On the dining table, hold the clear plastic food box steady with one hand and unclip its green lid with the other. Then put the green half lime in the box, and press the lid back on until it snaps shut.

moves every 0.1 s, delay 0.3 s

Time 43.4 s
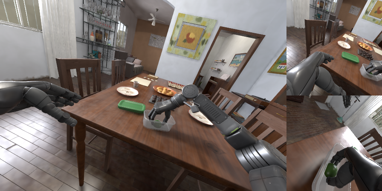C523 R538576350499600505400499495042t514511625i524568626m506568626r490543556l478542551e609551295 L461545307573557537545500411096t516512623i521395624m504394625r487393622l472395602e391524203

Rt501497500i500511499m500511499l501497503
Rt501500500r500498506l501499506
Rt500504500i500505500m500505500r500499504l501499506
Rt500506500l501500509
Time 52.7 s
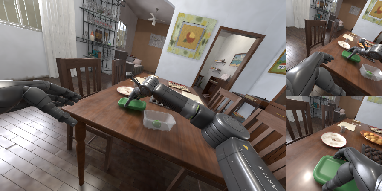C523 R495568381460591513511491599088t517491624i521590626m503597625r487597622l472598606e579541308 L462545307573557537545500411096t516512623i521395624m504394625r487393622l472395602e392523202

R546481481499493503500
R548488480499493503500t495543502i499483500m501484499
R546492481499493502500t495545501i499482500m501483499r502493501
R541493483500494502500
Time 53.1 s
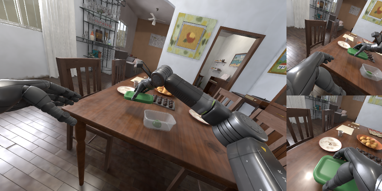C523 R505554377458590511507491599088t517491624i521590626m504597625r487597622l472598606e585535305 L462545307573557537545500411096t516512623i521395624m504394625r487393622l472395602e392523202

R531494486500495502500
R521496490499496501500t497543502r502493501l499497501
R510497494
Rt497541502i499484500m502484499r502494500l499496502
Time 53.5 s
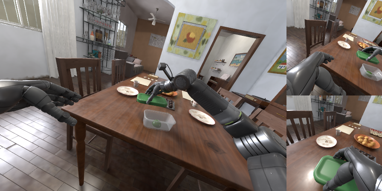C523 R522551370454588507498492600088t515491624i521590626m503597625r487597622l472598606e602540298 L462545307573557537545500411096t516512623i521395624m504394625r487393622l472395602e392523202

Rr502495500l499496502
hold
Rt497545501i499482499m501483499r502494500
Rt497546501l498497501
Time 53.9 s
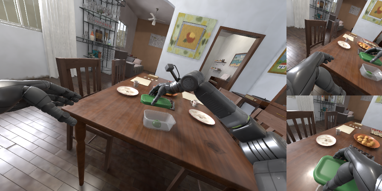C523 R526551368453588504495493600088t515490624i521590626m504597625r488597622l472598606e607541295 L461545307573557537545500411096t516512623i521395624m504394625r487393622l472395602e392523202

hold
Rr501493501l498496502
Rm502483499l499496502
hold
hold
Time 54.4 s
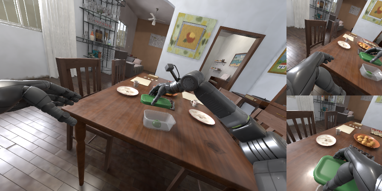C523 R526551368453588504495493600088t515491624i521590626m503597625r488597622l471598606e607541295 L461545307573557537545500411096t516512623i521395624m504394625r487393622l472395602e392523202

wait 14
R500498497
R503497491502499502500t497545501r501494500
R507496484503499504500
R514496473505498506500
R518496464506497508500
R519500461506496508500
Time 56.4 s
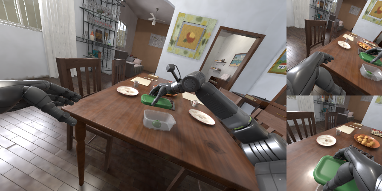C523 R527551366452588505495491599088t515491624i521590626m504597626r488597622l471598606e608542294 L462545307573557537545500411096t516512623i521395624m504394625r487393622l472395602e392523202

R516505464505497507500
R510509473503498504500
R504512483
R499511493
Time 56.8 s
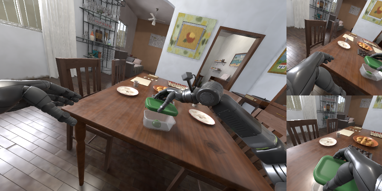C523 R533550354443582510493483598088t515491624i521590626m504597626r488597622l471598606e620548285 L461545307573557537545500411096t516512623i521395624m504394625r487393622l472395602e392523202

R498510498t496544501r501493501
R498507500
R498505499
R496502499
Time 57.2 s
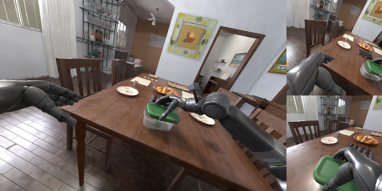C523 R534555348441580511492480598088t515491624i521590626m504597626r488597622l471598606e626552278 L461545307573557537545500411096t516512623i521395624m504394625r487393622l472395602e392523202

R494500499
R493499499501500499500
R494500499501500498500
R496500500501500497500
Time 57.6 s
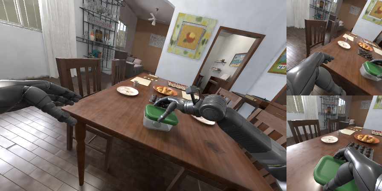C523 R533558348441580511492481598088t515490624i521590626m504597626r488597622l471597606e626552278 L461545307573557537545500411096t516512623i521395624m504394625r487393622l472395602e392523202

R497501503501500497500
R498501505
R498501505499500498500
R499502504497500497500
